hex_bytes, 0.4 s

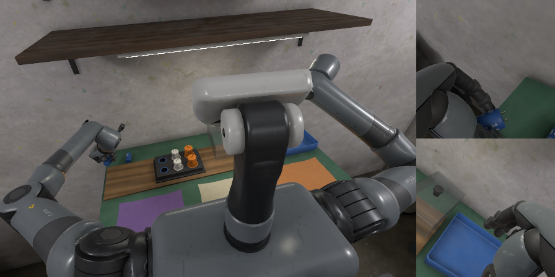R 268 424 698, 0 100 0, -25 0 97, 96, tips 17 -13 122, 29 106 124, 6 107 125, -18 107 121. L -471 653 732, 5 95 30, 99 0 -17, 12, tips 17 -26 123, 25 -63 125, 6 -45 63, -14 -42 56. Base. Camera 715, -2 61 80, 100 4 0

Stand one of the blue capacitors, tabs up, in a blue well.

8008008008008008000008008008008008008008008008008008008006F68BC7A97137FBB2DFFF800800800800800800800800800800800800800800800
